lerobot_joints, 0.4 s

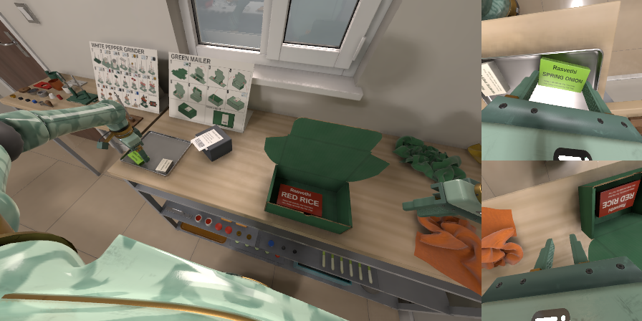R joints 66 81 -69 116 112 -82 59, 411 -352 158, 17 25 -95, 1 97 25, 31. L joints 71 67 -93 62 115 -76 -5, 441 573 21, 0 0 -100, 35 94 0, 83. Torso joints 384. Base. Head 17 52. Camera 123 22 564, 59 18 -78, 29 -96 0
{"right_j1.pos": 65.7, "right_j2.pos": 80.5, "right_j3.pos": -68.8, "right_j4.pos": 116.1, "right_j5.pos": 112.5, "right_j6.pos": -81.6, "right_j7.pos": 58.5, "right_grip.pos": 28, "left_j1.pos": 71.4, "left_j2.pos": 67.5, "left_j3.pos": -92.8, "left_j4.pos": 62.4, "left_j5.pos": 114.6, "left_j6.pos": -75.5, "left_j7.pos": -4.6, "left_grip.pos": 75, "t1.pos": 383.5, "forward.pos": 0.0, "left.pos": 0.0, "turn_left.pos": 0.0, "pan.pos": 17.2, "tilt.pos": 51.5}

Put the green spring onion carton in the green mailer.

{"right_j1.pos": 65.7, "right_j2.pos": 80.5, "right_j3.pos": -68.8, "right_j4.pos": 116.2, "right_j5.pos": 112.5, "right_j6.pos": -81.5, "right_j7.pos": 58.5, "right_grip.pos": 28, "left_j1.pos": 74.8, "left_j2.pos": 70.3, "left_j3.pos": -91.9, "left_j4.pos": 67.0, "left_j5.pos": 114.8, "left_j6.pos": -80.5, "left_j7.pos": -0.8, "left_grip.pos": 70, "t1.pos": 383.5, "forward.pos": 0.0, "left.pos": 0.0, "turn_left.pos": 0.0, "pan.pos": 17.0, "tilt.pos": 51.5}
